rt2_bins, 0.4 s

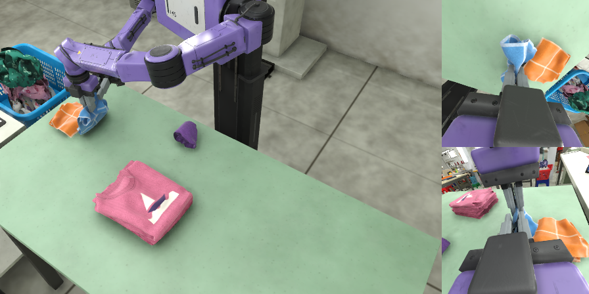R 432 -115 916, 80 58 -14, 59 -81 0, 15. L 477 -89 907, 0 0 -100, 52 -86 0, 8. Base. Camera 802 919 1835, -43 -48 -76, -74 67 0

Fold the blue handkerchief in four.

0 128 128 128 128 128 128 246 128 128 128 128 128 128 241 128 128 128
